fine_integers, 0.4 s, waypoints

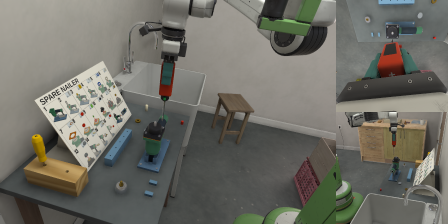R 677 100 390, 2 0 -100, 22 -97 0, 46. Base. Camera 515 729 657, 19 -83 -52, -95 -29 11
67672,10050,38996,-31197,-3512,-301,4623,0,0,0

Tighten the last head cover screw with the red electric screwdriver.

67748,7198,35853,-31200,-3520,-268,2973,-5,1,1
